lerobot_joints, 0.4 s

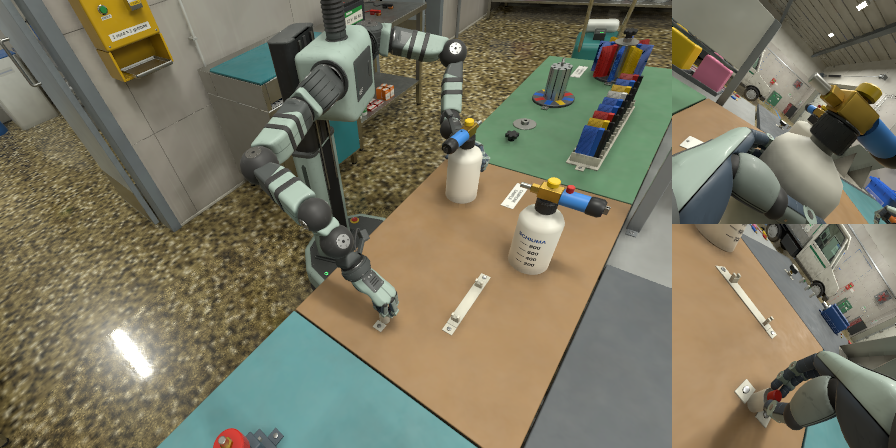R joints 128 103 51 78 50 3 -99, 383 -641 50, 0 0 -100, 96 -28 0, 12, tips 13 27 104, 20 51 105, 5 51 105, -8 34 56. L joints 80 14 45 92 -51 18 -12, 478 -144 126, -11 -99 1, -99 11 0, 81, tips 13 14 102, 17 -88 104, 3 -86 106, -11 -86 102. Torso joints 712. Base. Camera 561 -1065 760, -38 62 -68, 91 39 -15
{"right_j1.pos": 128.2, "right_j2.pos": 102.9, "right_j3.pos": 50.7, "right_j4.pos": 78.3, "right_j5.pos": 49.7, "right_j6.pos": 2.9, "right_j7.pos": -99.2, "right_grip.pos": 15, "right_thumb_x.pos": 13.1, "right_thumb_y.pos": 26.7, "right_thumb_z.pos": 104.3, "right_index_x.pos": 20.0, "right_index_y.pos": 50.9, "right_index_z.pos": 105.3, "right_middle_x.pos": 5.4, "right_middle_y.pos": 51.3, "right_middle_z.pos": 105.0, "right_ring_x.pos": -8.2, "right_ring_y.pos": 33.8, "right_ring_z.pos": 55.6, "left_j1.pos": 80.2, "left_j2.pos": 13.5, "left_j3.pos": 44.9, "left_j4.pos": 92.2, "left_j5.pos": -51.1, "left_j6.pos": 18.1, "left_j7.pos": -11.5, "left_grip.pos": 100, "left_thumb_x.pos": 12.5, "left_thumb_y.pos": 13.9, "left_thumb_z.pos": 101.9, "left_index_x.pos": 17.2, "left_index_y.pos": -88.3, "left_index_z.pos": 104.5, "left_middle_x.pos": 3.3, "left_middle_y.pos": -85.7, "left_middle_z.pos": 105.7, "left_ring_x.pos": -11.1, "left_ring_y.pos": -85.5, "left_ring_z.pos": 102.3, "t1.pos": 711.8, "forward.pos": 0.0, "left.pos": 0.0, "turn_left.pos": 0.0}

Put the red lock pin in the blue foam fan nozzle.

{"right_j1.pos": 128.2, "right_j2.pos": 102.9, "right_j3.pos": 50.8, "right_j4.pos": 78.4, "right_j5.pos": 49.8, "right_j6.pos": 2.9, "right_j7.pos": -99.2, "right_grip.pos": 0, "right_thumb_x.pos": 13.1, "right_thumb_y.pos": 30.3, "right_thumb_z.pos": 103.6, "right_index_x.pos": 19.7, "right_index_y.pos": 47.1, "right_index_z.pos": 105.1, "right_middle_x.pos": 5.5, "right_middle_y.pos": 48.4, "right_middle_z.pos": 105.0, "right_ring_x.pos": -8.2, "right_ring_y.pos": 33.8, "right_ring_z.pos": 55.7, "left_j1.pos": 80.4, "left_j2.pos": 13.5, "left_j3.pos": 45.0, "left_j4.pos": 92.4, "left_j5.pos": -50.8, "left_j6.pos": 18.3, "left_j7.pos": -11.3, "left_grip.pos": 91, "left_thumb_x.pos": 13.5, "left_thumb_y.pos": -11.1, "left_thumb_z.pos": 106.9, "left_index_x.pos": 16.7, "left_index_y.pos": -72.4, "left_index_z.pos": 108.1, "left_middle_x.pos": 3.4, "left_middle_y.pos": -77.1, "left_middle_z.pos": 106.0, "left_ring_x.pos": -11.4, "left_ring_y.pos": -80.5, "left_ring_z.pos": 103.2, "t1.pos": 711.8, "forward.pos": 0.0, "left.pos": 0.0, "turn_left.pos": 0.0}
